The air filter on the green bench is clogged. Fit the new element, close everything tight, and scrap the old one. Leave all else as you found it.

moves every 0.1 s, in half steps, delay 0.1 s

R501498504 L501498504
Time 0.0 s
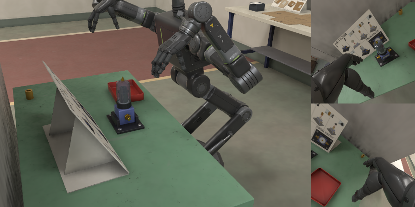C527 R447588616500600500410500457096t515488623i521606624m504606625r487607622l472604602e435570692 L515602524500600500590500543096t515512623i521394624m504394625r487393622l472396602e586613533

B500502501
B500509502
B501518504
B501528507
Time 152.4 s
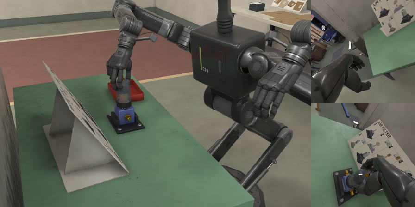C527 R472621533499600500460499408051t515514624i524580625m506581625r490540566l479539560e467570634 L577602446500600500582500557052t515487624i521420625m504420625r488419622l472417609e646613466

Rt502529493m500486497l501500497
R499500503t502527494r500500497l501501497
Rt502524495i499488498m500489497r499500497
Rt501520497i499490499m500491498l500500498
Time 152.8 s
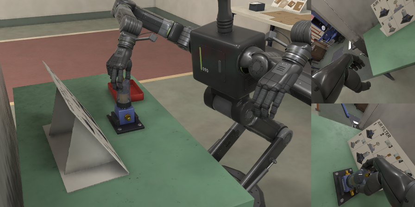C527 R472621533499600500460499408047t515516624i524578625m506578625r491540562l479540556e467570634 L577602446500600500582500557052t515487624i521420625m504420625r488419622l472417609e646613466

Rt501516497i499492499m500492498r500500497l500500498
Rt501513498i499493499m500494499l500500498
Rt501510498i499494499m500495499r500501497l500501498
R499500503502524499500t501510499i499495500m500496500l500501498e507480491
R500500504502562499500
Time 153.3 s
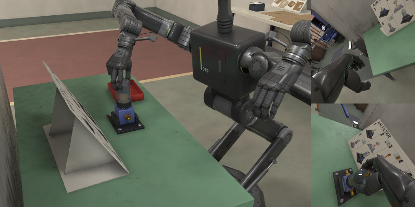C527 R472621533499600500460499408048t515515624i524578625m506578625r490540558l479540553e467570634 L577602446500600500582500557052t515487624i521420625m504420625r488419622l472417609e646613466

R501500504502594499500t500515498i499493499m500494499r500501499l500501499
R501502502500612500500i499492499l500501499e537438416
R499502503500622500500t500514498r500501499
R499500503500626500500t501513498r499501499
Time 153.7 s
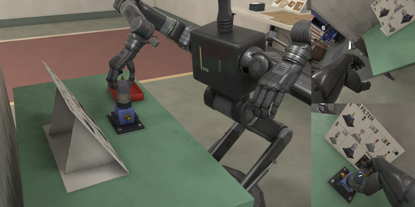C527 R472621533500600500414500448048t515515624i524578625m506579625r490542557l478542551e471561625 L577602446500600500582500557052t515487624i521420625m504420625r488419622l472417609e646613466

R499500503500626500500i499493499e549470386
R499500503502626499500
R500500504502626499500
R501500504502626499500
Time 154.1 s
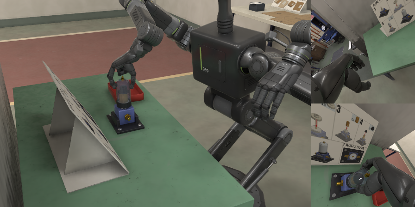C527 R472621533500600500404500529048t515515624i524577625m507578625r490542556l478542551e480554604 L577602446500600500582500557052t515487624i521420625m504420625r488419622l472417609e646612466

R501500504500624500500
R501500504500626500500e522532428
R501500504500626500500t501510499i499496500m500496499e519532437
R501500504500624500500t500502500i500499500m500499500e527520445
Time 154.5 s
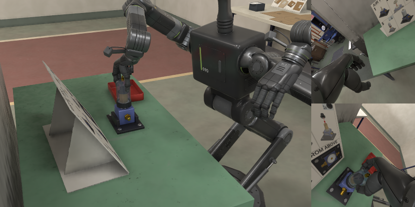C527 R472621533500600500457500590048t515514624i524577625m507578625r490542556l478542551e485559588 L577602446500600500582500557052t515487624i521420625m504420625r488419622l472417609e646612466

R501500504500612500500t500499500i500501500m500501500e528510455
R501500502498572501500t500499500i500502500m500502500
R499500503498518501500t500499500i500502500m500503500
R500500504499452498500t500498500i500503500m500503500e490500512
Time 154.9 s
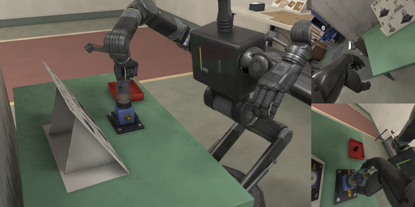C527 R472621533500600500518500598052t514512624i524579625m507580625r490542556l478542551e489561580 L577602446500600500582500557052t515487624i521420625m504420625r488419622l472417609e646612466

R500498504499404498500t500494500i500506500m500505500r500499502l500499501e483492528
R501496502500378500500r501497503l501497503
R501496502498374501500t501498500i499503500r500498506l501498505
R501496502498374501500r500499504l501499503
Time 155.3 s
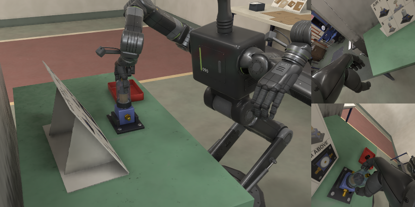C527 R472622533500600500458500591062t514507624i524585625m507585625r490540558l478540553e487559585 L577602446500600500582500557052t515487624i521420625m504420625r488419622l472417609e646613466

R501498502500374500500r500500503l500500502
R501498502500374500500r500500502l500500502
R501498504500376500500r500500502
R501498504498374501500r500500502
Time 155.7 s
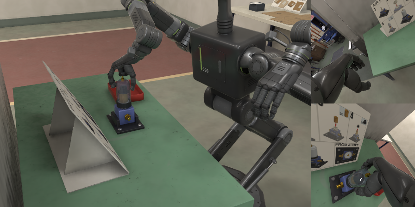C527 R472622533500600501405500530062t515508624i524585625m507585625r490540562l478539556e482554599 L577602446500600500582500557052t515487624i521420625m504420625r488419622l472417609e646612466

R501498504498374501500r500500502l500500502
R501498502500376500500r500500502
R499498503500376500500t500505500i500496500m500496500r500500502l501500502e455552604
R499498503499380498500t500506500i500495500m500495500
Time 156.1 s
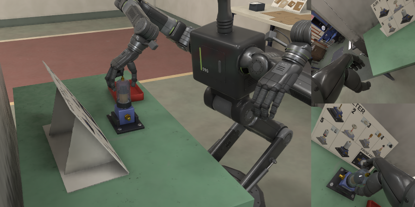C527 R472621533499600501414500449062t515508624i524585625m507585625r490540565l478539559e473558619 L577602446500600500582500557052t515487624i521420625m504420625r488419622l472417609e646613466

R497500503499392498500i500495500m500495500
R497500503497428499500t500505500i500495500m500495500
R499500503497466499500i500496500m500499500
R501498502t500510499i500496499m500496499r500500499l500500499
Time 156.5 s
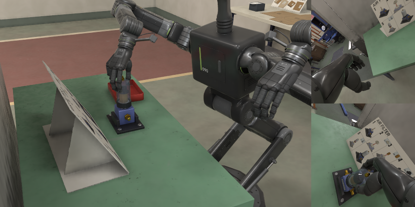C527 R472622533499600500459500409051t516514624i524580625m507579625r490540566l479539559e467569633 L577602446500600500582500557052t515487624i521420625m504420625r488419622l472417609e646613466

Rt501522496i499490499m499491498r500500497l500500498
Rt502531493i499486498m499486496l500500497
R501498502500520500500t502527494i499487498m500488497r500500497e507482491
R501498502500558500500t502526495i499486498m500488497r500500497l501501497
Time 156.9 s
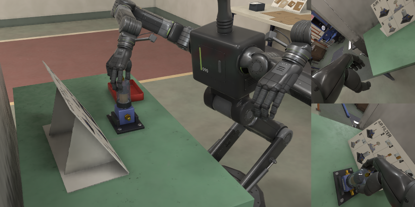C527 R472622533500600500460500408048t515516624i524578625m506578625r490540563l479539557e466570634 L577602446500600500582500557052t515487624i521420625m504420625r488419622l472417609e646613466

R501498502500592500500t502523496i499488499m500489498r500500497
R501498502500612500500t502520497i499490499m500490499r500500497l501501498e536438418
R499500503500622500500t503517497i499491499m500492498r500501497l500500498
R499500503500626500500t503514498i499492499m500493499l500500498
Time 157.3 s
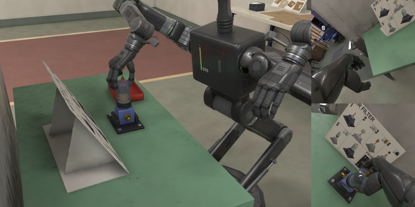C527 R472622533500600500416500446048t514515624i524578626m506578625r490540560l479540554e471561625 L577602446500600500582500557052t515487624i521420625m504420625r488419622l472417609e646613466

R499500503500628500500t503512498i499494499m500494498r500501498l500500498e550468383
R499500503502626499500t502511499m500495499r500501498l500501498
R499498503502628499500i499495499
R501498502502628499500t503514498i499494499r499501499
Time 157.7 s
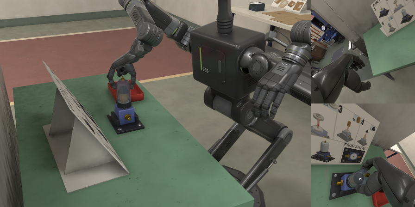C527 R472622533500600499404501526049t514514624i524578625m506578625r490541557l479541552e479555605 L577602446500600500582500557052t515487624i521420625m504420625r488419622l472417609e646613466

R501498504502626499500t503516498m500494499r499501499l500501499e531522412
R501500504502626499500t504517498i499493500m500493499
R501500504502626499500t502512499i500495500m500495499e519534435
R500500504502626499500t500503500i500498500m500499500l500499500e523526442
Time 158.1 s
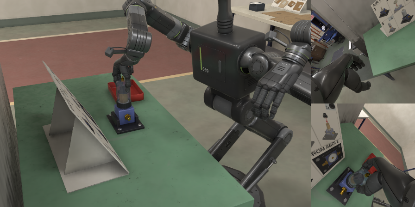C527 R472622533500600500455500589048t515515624i523578625m506578625r490542556l478542551e485558589 L577602446500600500582500557052t515487624i521420625m504420625r488419622l472417609e646612466

R499500503500618500500t499499500i500500499m500501500r500500501e530510455
R501498502500578500500t500499500i500501500
R501498502500526500500t501498500i500502500m500502500
R501500504499458498500t501498500i500503500m500502500e490502508
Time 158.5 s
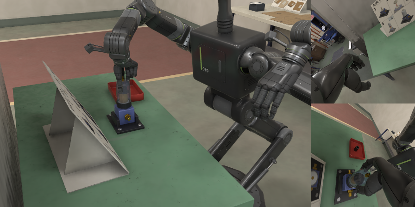C527 R472622533500600500518500598052t514513624i524579625m506580625r490542557l478541551e489561580 L577602446500600500582500557052t515487624i521420625m504420625r488419622l472417609e646612466

R501498504499408498500t500495500i500505500m500505500r500499501l501500501e483492528
R501496504497380499500t500496500i500505500r500498503l501499503
R501496502498374501500r500499506l501498506
R501498502500374500500
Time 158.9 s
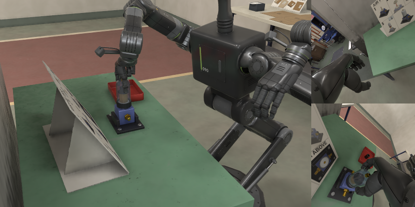C527 R472622533501600500460500592061t514509624i524584625m507584625r490540559l478540553e487560585 L577602446500600500582500557052t515487624i521420625m504420625r488419622l472417609e646612466

R501498502501374502500m500501500r500499503
R501498502500376500500r500500502l500500503
R501496504498374501500r500500502
R500498504500374500500r500500502
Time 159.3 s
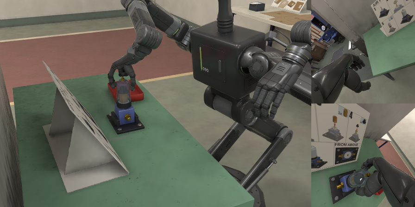C527 R472622533500600500405500531062t514508624i524585625m507585625r490540564l478539558e482554598 L577602446500600500582500557052t515487624i521420625m504420625r488419622l472417609e646612466

R500496504500376500500r500500502
R501498504500376500500
R501498502499376498500t501503500i500496500m500497500
R499500503497382499500t501505500i500495500m500495500e461560596
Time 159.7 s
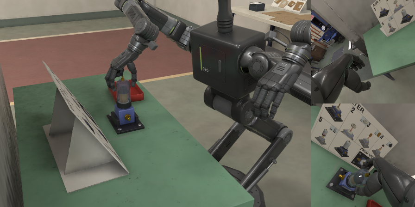C527 R472622533500600501413500450062t514508624i524585625m507585625r490540566l478539559e473558618 L577602446500600500582500557052t515487624i521420625m504420625r488419622l472417609e646613466

R497500503497390499500i500495500m500495500
R497498503497424499500t500504500i500495500m500495500
R499498503497464499500t500504500i500495500m500495500
Rt500504500i499500500
